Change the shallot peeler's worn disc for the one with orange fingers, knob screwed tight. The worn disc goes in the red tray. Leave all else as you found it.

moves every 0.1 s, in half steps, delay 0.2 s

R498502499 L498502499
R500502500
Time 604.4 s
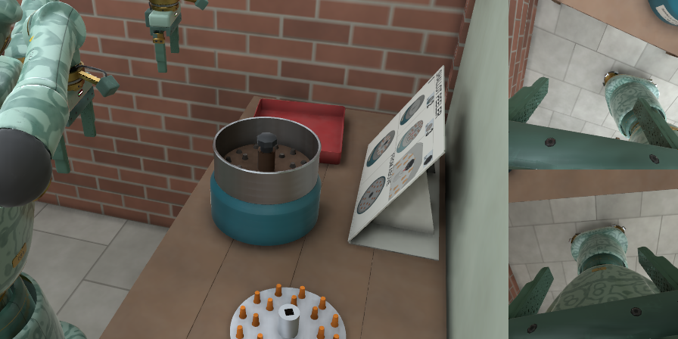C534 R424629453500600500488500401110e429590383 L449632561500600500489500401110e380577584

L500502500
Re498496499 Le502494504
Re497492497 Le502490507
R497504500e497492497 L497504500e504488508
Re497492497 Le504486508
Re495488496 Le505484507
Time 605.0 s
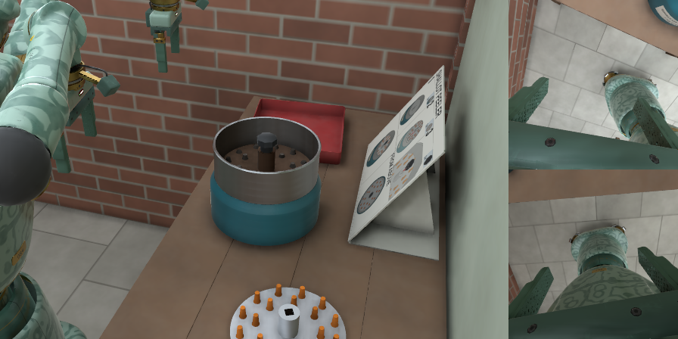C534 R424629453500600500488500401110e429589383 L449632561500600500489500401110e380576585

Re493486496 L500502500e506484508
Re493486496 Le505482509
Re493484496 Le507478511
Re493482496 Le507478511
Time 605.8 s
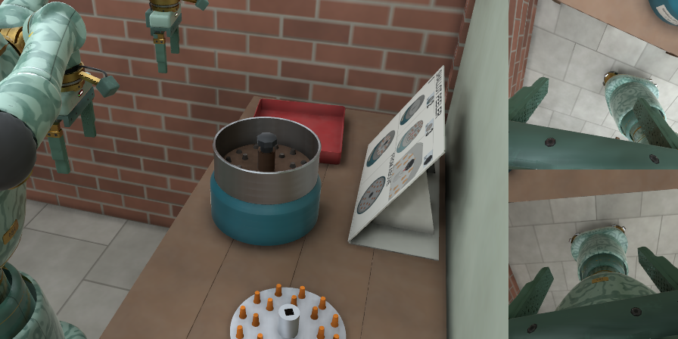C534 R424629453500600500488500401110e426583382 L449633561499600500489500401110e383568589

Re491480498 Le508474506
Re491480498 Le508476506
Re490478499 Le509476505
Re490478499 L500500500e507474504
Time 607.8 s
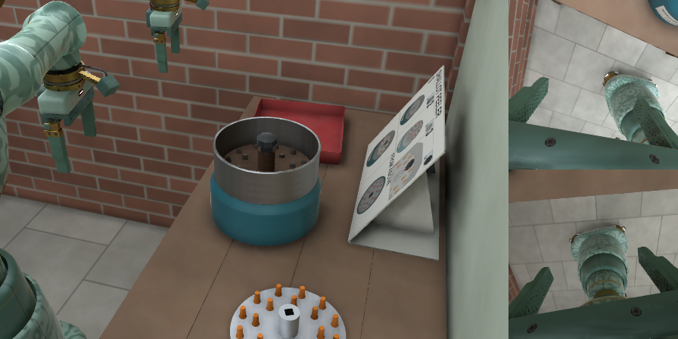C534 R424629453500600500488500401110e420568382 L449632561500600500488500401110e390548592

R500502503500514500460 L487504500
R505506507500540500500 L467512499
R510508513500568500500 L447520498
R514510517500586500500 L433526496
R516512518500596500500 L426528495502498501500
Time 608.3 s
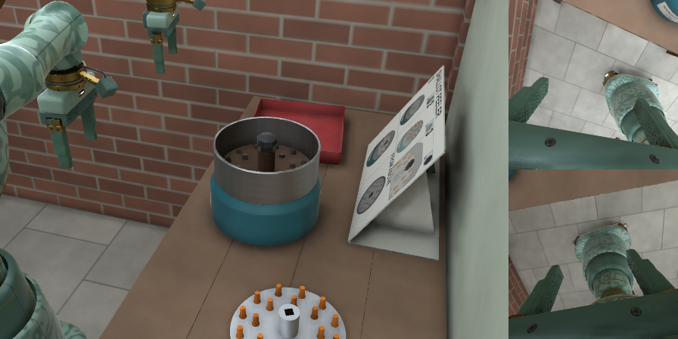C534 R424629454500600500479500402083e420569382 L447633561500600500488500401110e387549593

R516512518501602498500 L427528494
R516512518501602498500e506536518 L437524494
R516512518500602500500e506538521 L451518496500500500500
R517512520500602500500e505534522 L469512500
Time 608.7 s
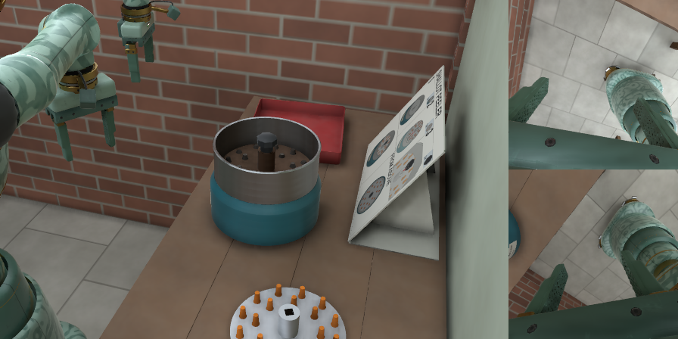C534 R428631457499600500422500437070e422575386 L432638560500600500489500401110e377553598

R517512520500604500500e503532521
R517512520500604500500e502532523 L497502500
R516514518500604500500e502534523
R515512520500602500500e501532524
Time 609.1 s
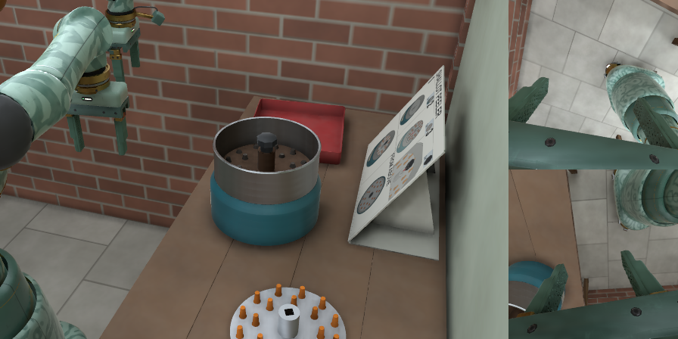C534 R432634462499600500402499521070e423583391 L423641559500600500489500401110e373551598

R515512520498602499500e499532526
R517512520498602499500
R517514520500602500500e499518523
R516512518500602500500e502504520
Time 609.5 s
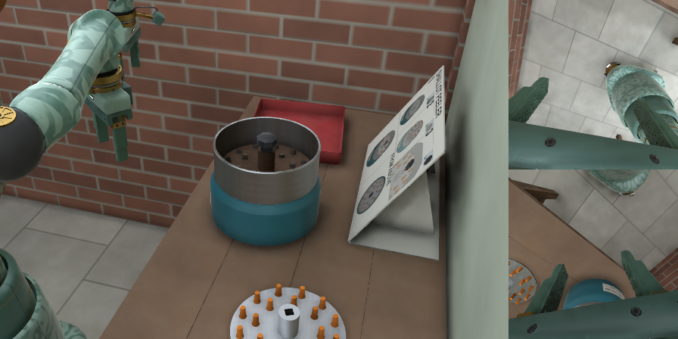C534 R436636467499600500447500585070e423590396 L423641559500600500489500401110e373551598

R516512518500602500500e502500520
R516512518500600500500e500502521
R516512518500596500500e500498518
R513510516500584500500e500502518
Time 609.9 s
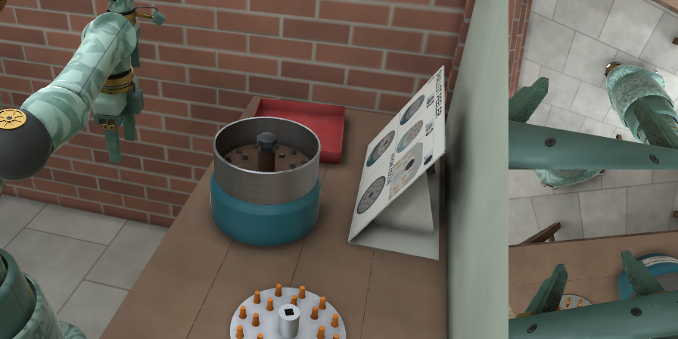C534 R440639471499600500523500597070e423593401 L423641559500600500489500401110e373551598

R509508511500564500500e501500511
R505506507501538498500e502496507
R502502501500516497500
hold
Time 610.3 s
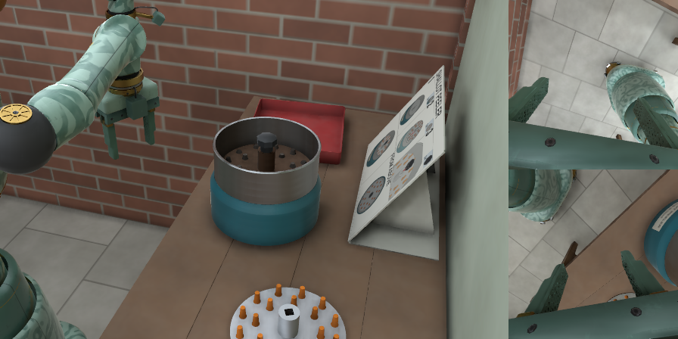C534 R443641474499600500576500564070e423593405 L423642559500600500489500401110e373551598

R500502500500500500500
R500502500
hold
hold
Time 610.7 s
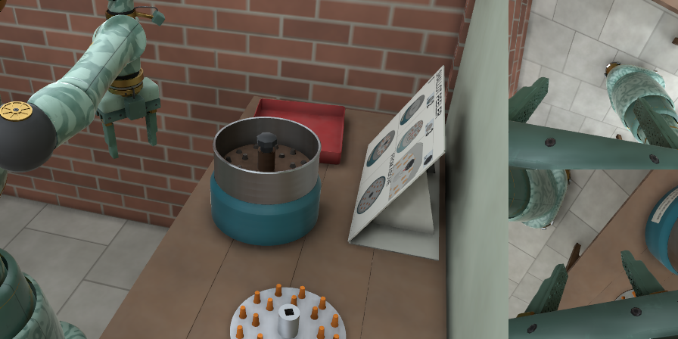C534 R443641475500600500581500559070e423593406 L423641559500600500489500401110e373551598

hold
R498502499 L498502499
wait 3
B501501500
B503503499
B506505498
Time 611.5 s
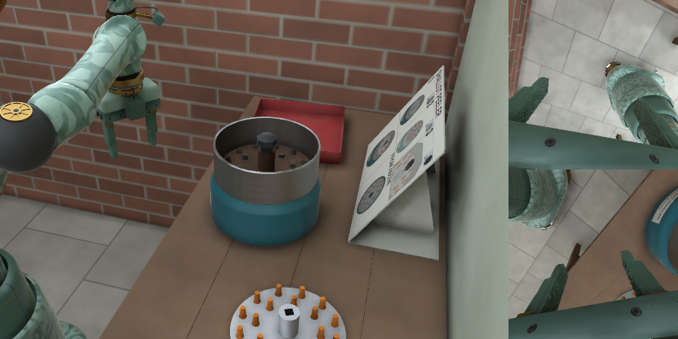C534 R443641475500600500581500559070e423593405 L423641559500600500489500401110e373551598

B509508497
B512512495
B515514494
B518516494
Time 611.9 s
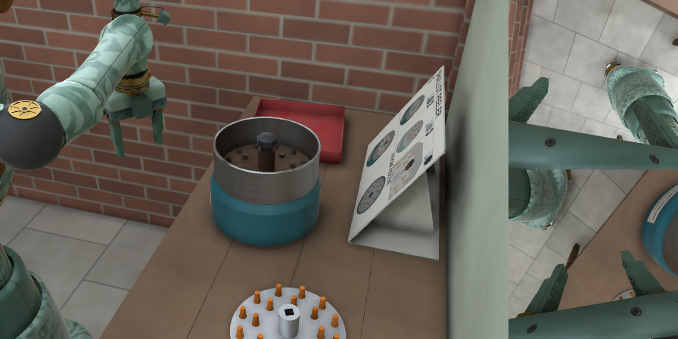C534 R446641476500600500581499558070e426593407 L427641561500600500488500401110e377551600

B521519493
B523521492
B525523491
B526524490
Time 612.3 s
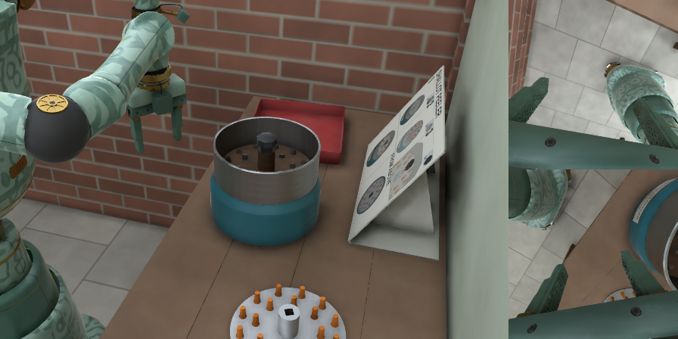C534 R456641481500600500583499556070e433593411 L438641566500600500486500401110e388551605

B527525490
B529526490
B529527490
B529527490
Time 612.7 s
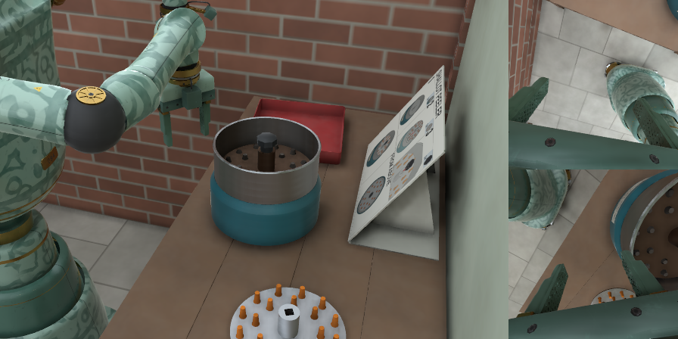C534 R469641486500600500584499554070e444593418 L454641572500600500483500401110e405551613

L497502500 B529527489
B529526490
B528525490
B526524490
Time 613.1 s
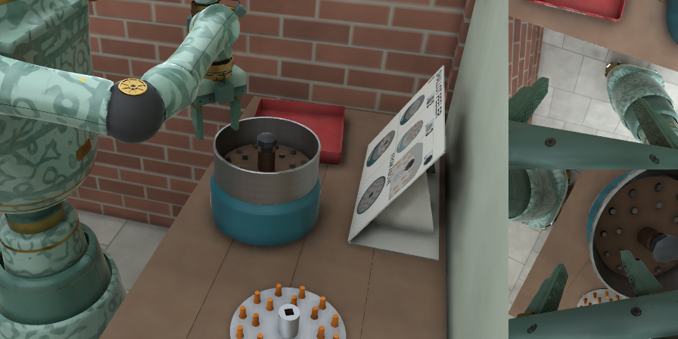C534 R484641493500600500586500551070e457593425 L472642579500600500480500402110e424551621

B524523491
B523521492
B521519493
B518517494
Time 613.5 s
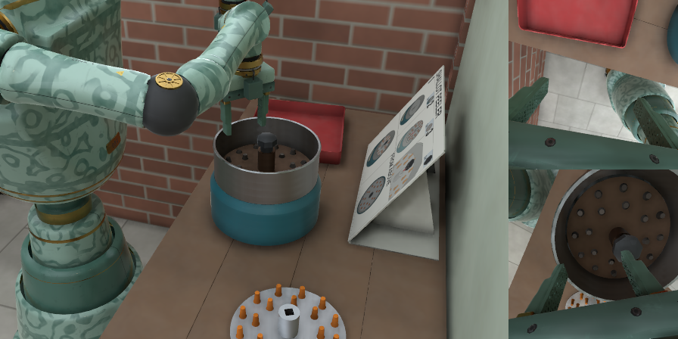C534 R498641498500600500587500549070e468593431 L488642584500600500477500403110e441551628

B515514495
B512511496
B509509496
B506506497
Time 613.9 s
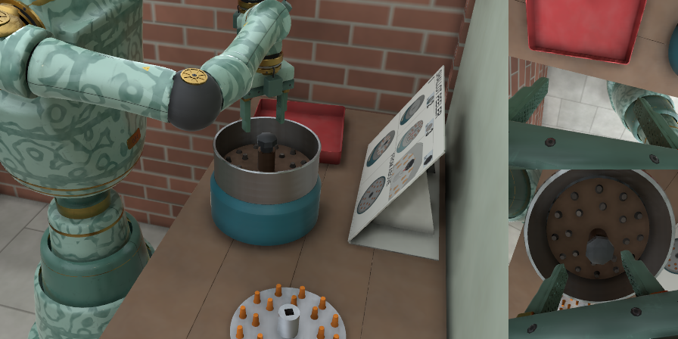C534 R507641501500600500588500547070e477593435 L498642587500600500475500403110e453551632

B503502499
hold
hold
hold
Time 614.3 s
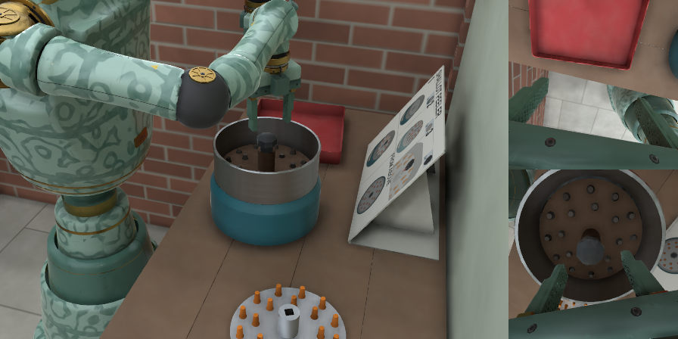C534 R509641501500600500589500546070e479593436 L501642588500600500475500403110e458551634

hold
R496524502500500500492
R493544502
R495550503
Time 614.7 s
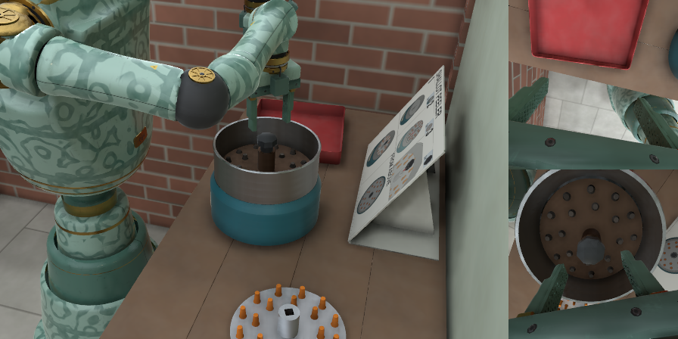C534 R509641501500600500589499546070e479593436 L501642588500600500475500403110e458551634

R497548503497500500500
R499544502e499508504
R498538499500500500500e498506499
R500522497
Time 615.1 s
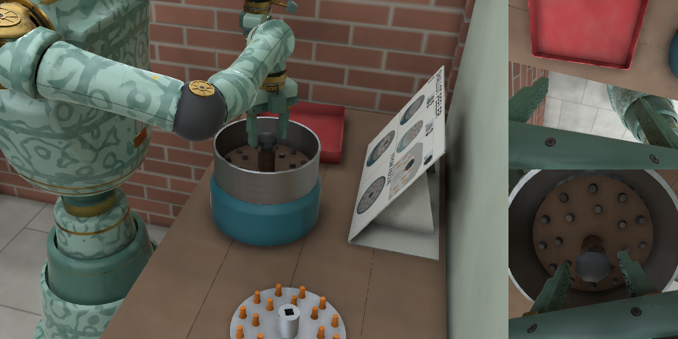C534 R508652502500600499588501547062e478599437 L501642588500600500475500403110e458551634

hold
hold
R499502502500500500470
hold
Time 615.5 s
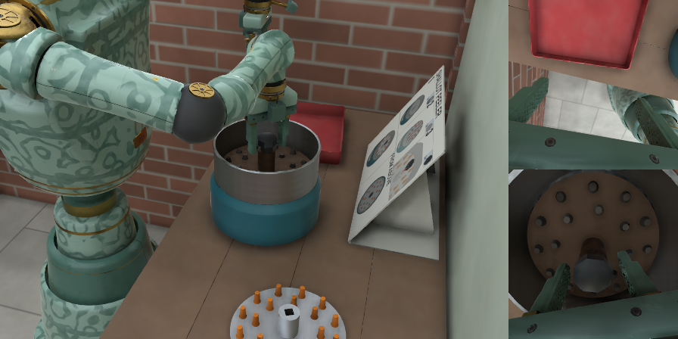C534 R508656502500600499589500546062e478600437 L501642588500600500475500403110e458551634

hold
hold
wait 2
R500502500501454498500
R500502500501408498500
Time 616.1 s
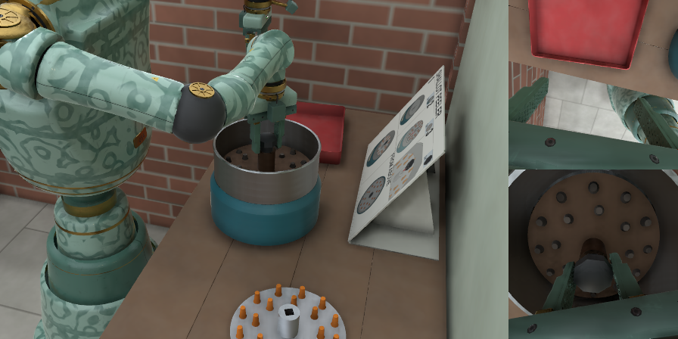C534 R508656502500600499589501546042e478600437 L501642588500600500475500403110e458551634

R500502500501394498500
R500502500500392500500
R500502500500392500500
R500502500500392500500
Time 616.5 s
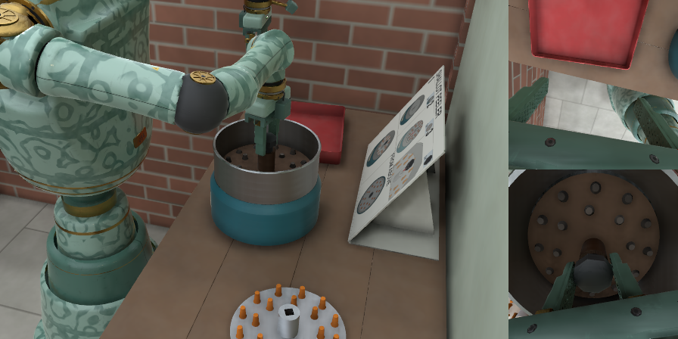C534 R508656502500600499542501591042e479595437 L501642588500600500475500403110e458551634

R500502500500392500500
R500502500500392500500
R500502500500392500500e502484501
R500502500500392500500
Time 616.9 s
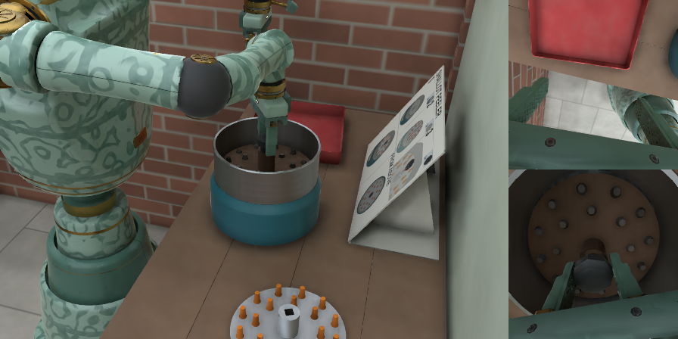C534 R508656502500600499470501595042e480588437 L501642588500600500475500403110e458551634

R500502500500394500500
R500502500500392500500
R500502500499392502500
R500502500499392502500
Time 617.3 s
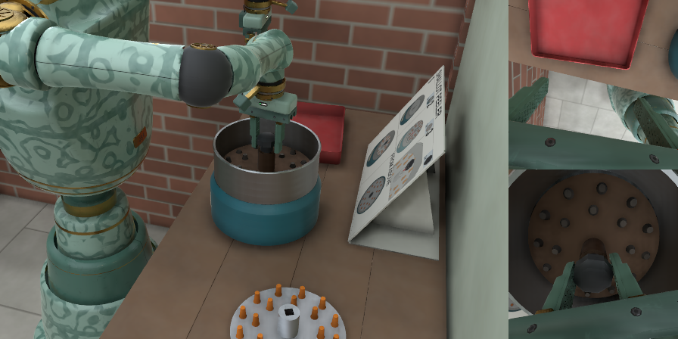C534 R508656502501600499406501533042e481584438 L501642588500600500475500403110e458551634

R500504500499392502500
R498504499499394502500
R498504499499394502500
R498504499499392502500
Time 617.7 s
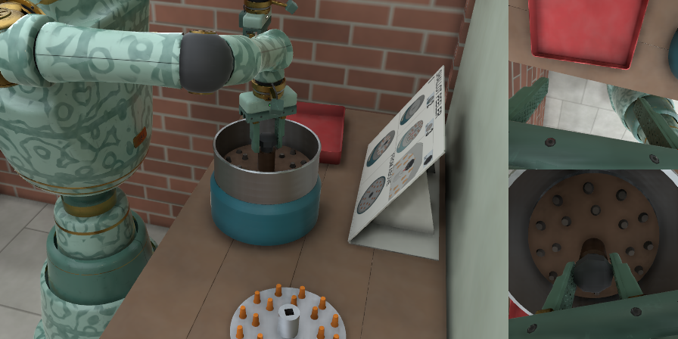C534 R508655502501600500412501452042e481579439 L501642588500600500475500403110e458551634

R498504499499392502500e500492506
R498504499499392502500
R498504499497392500500
R498504499497400500500
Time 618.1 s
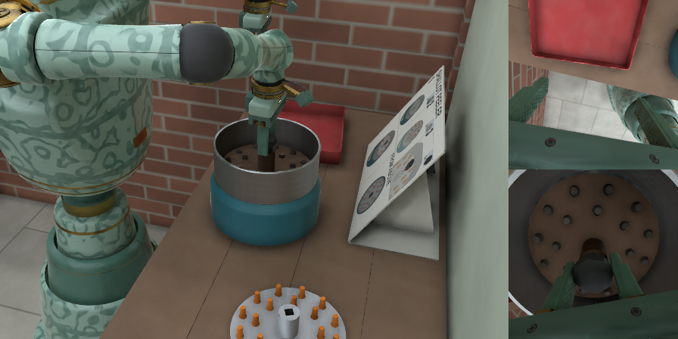C534 R508655502500600500476500403042e481576440 L501642588500600500475500403110e458551634

R498504499497440500500
R498504499497480500500
hold
R498504499497500500500
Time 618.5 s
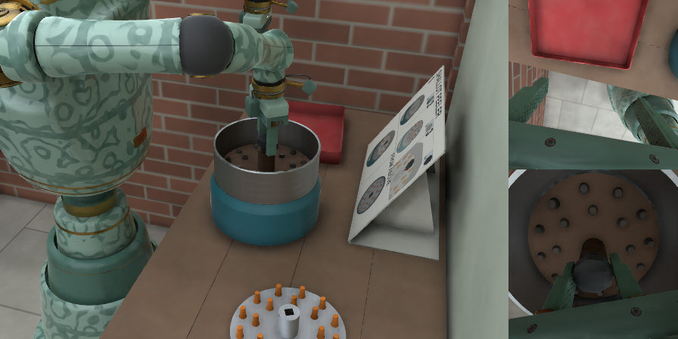C534 R508655502500600500534500406042e481574441 L501642588500600500475500403110e458551634

hold
hold
R498504499497552500511
R498502499497602500500
R500502500498618499500
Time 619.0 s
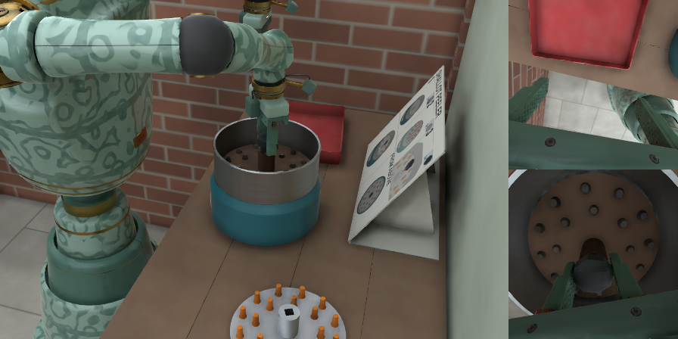C534 R508655502500600500535500406042e481574441 L501642588500600500475500403110e458551634

R500500500498616499500
R498500499500614500500e501520496
R500500500500616500500
R500502500500616500500
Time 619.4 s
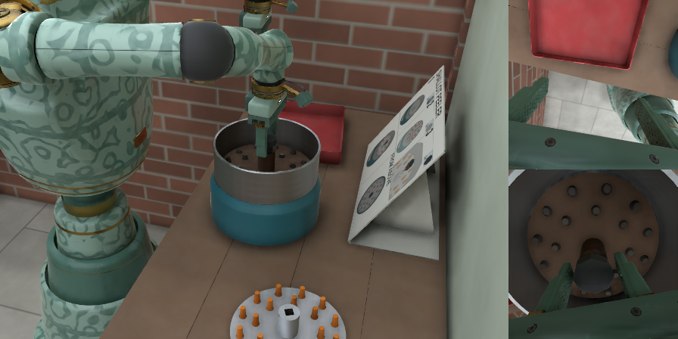C534 R508656502500600500464500407053e481576440 L501642588500600500475500403110e458551634

R500502500500618500500
R500500500498616499500
R497500500498616499500
R497500500501616498500e498524490
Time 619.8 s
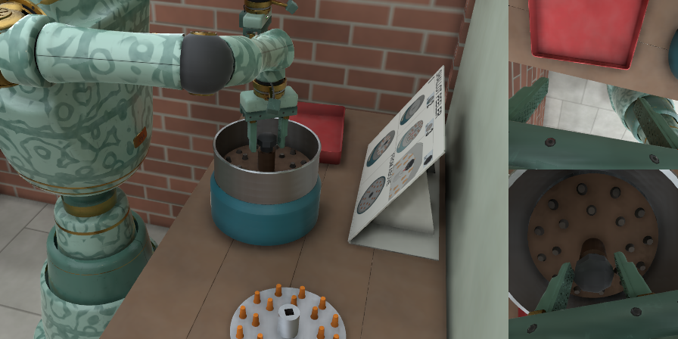C534 R508655502500600500402500481053e481580439 L501642588500600500475500403110e458551634

R498502499501614498500
R501502498500616500500
R500500500500616500500
R499500502498616499500
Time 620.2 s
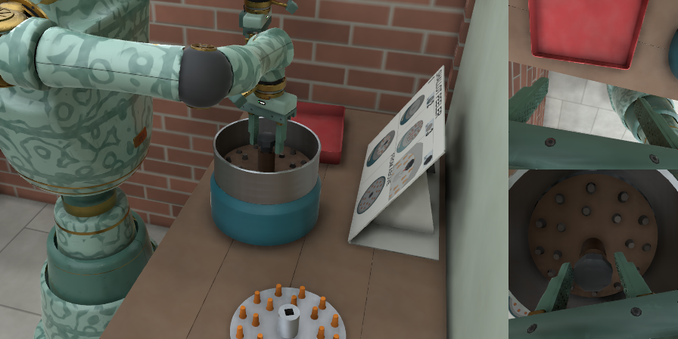C534 R508655502500600500424500565053e481585437 L501642588500600500475500403110e458551634

R499502502498616499500e496530499
R500502500500616500500
R500502500500616500500
R500500500500616500500
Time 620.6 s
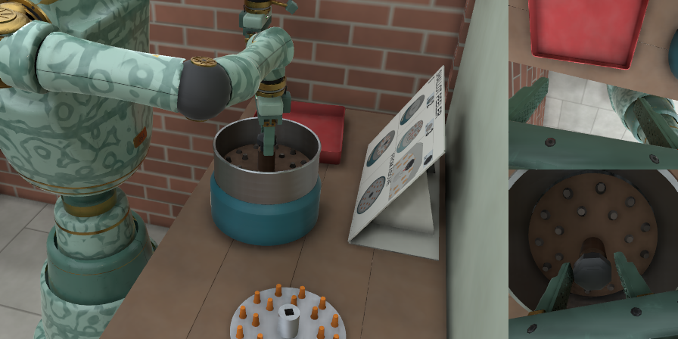C534 R508655502500600499503501600053e480591437 L501642588500600500475500403110e458551634

R498500499500614500500
R498502499500616500500
R500502500498616499500
R500500500498616499500e497510503
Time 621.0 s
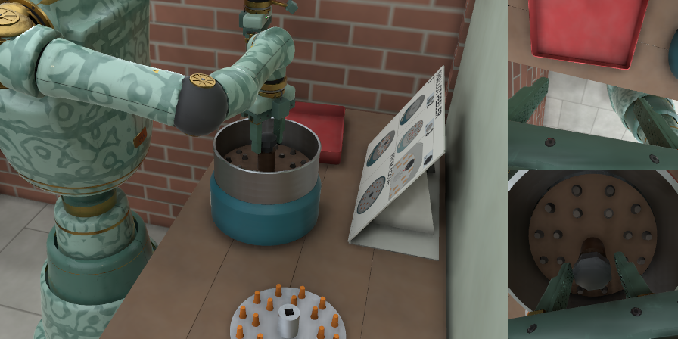C534 R508654502500600500580500560053e479597436 L501642588500600500475500403110e458551634

R497500500500600500478e500498500
R498502499500516500500
R500502500500428500500
R500502500500390500500
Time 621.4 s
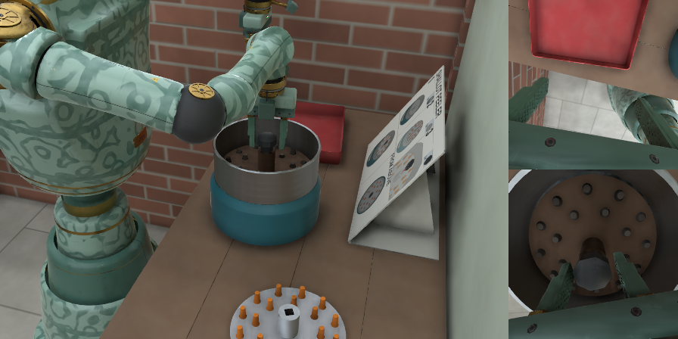C534 R508654502500600499599500487052e478600437 L501642588500600500475500403110e458551634

R500502500500382500500
R500502500500380500500
R500504500500384500500
R500504500500384500500
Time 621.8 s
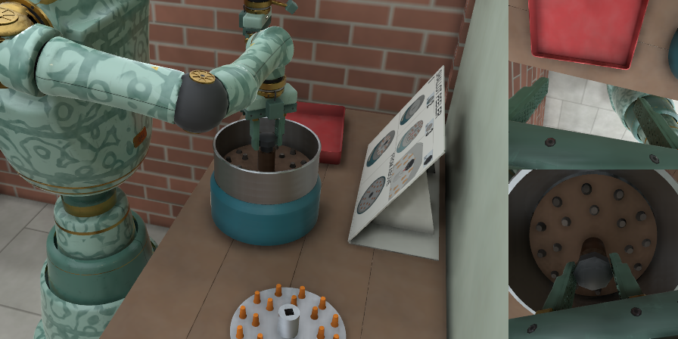C534 R508654502500600500588500547042e479594436 L501642588500600500475500403110e458551634

R500504500500384500500
R500504500500382500500
R500504500500384500500
R500504500500384500500
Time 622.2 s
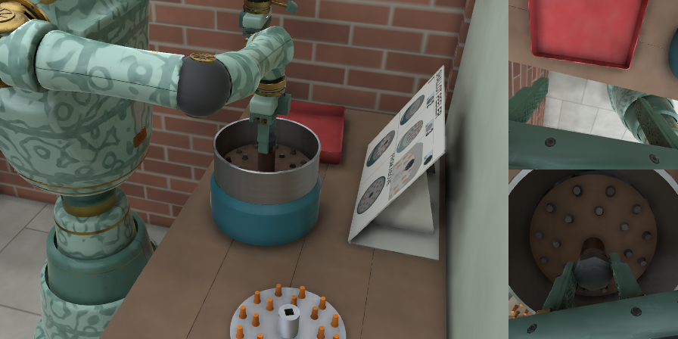C534 R508654502500600500518500598042e480587437 L501642588500600500475500403110e458551634

R500504500500384500500
R500504500500382500500e502484507
R500504500500382500500
R500504500500384500500
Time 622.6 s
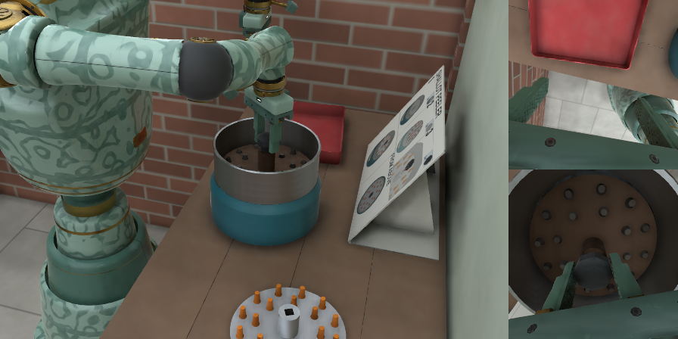C534 R508654502500600500434500575042e481581438 L501642588500600500475500403110e458551634

R499504502500384500500
R499504502500384500500
R499504502500384500500
R499504502500382500500
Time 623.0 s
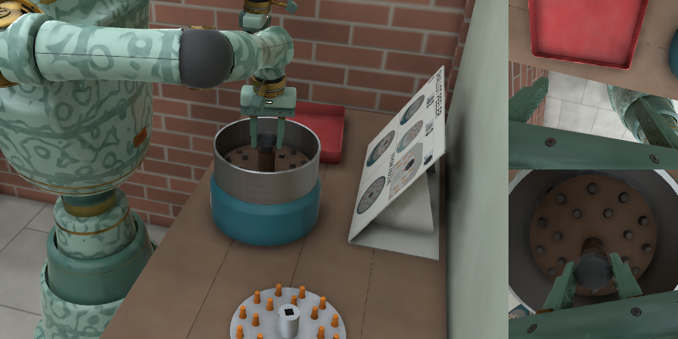C534 R508654502500600500400500495042e481577439 L501642588500600500475500403110e458551634

R499504502500384500500
R497504500500384500500
R497504500500384500500
R497504500499382502500e500496506
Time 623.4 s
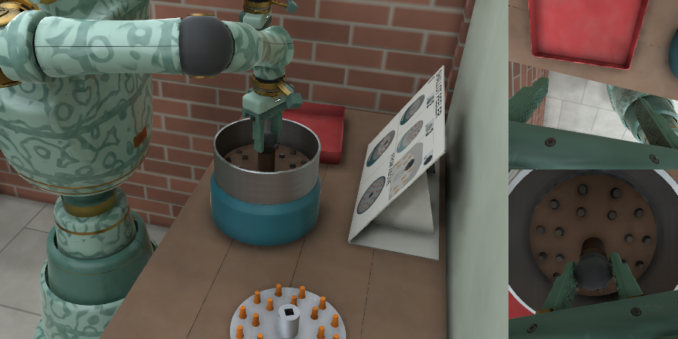C534 R508654502500600500442500419042e481573441 L501642588500600500475500403110e458551634

R497504500499392502500
R497504500500434500500
hold
hold
